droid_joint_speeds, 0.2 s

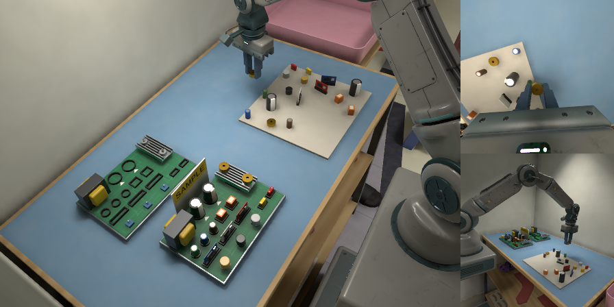R joints 34 46 17 78 -14 57 -92, 618 -249 104, 0 0 -100, 98 -22 0, 24. Torso joints 458. Base. Camera 164 503 774, 39 -52 -76, -84 -54 -6

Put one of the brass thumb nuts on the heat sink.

[-0.26, 0.02, 0.22, -0.10, -0.17, 0.14, -0.42, 1.00, 0.000, 0.000, 0.000, 0.00]
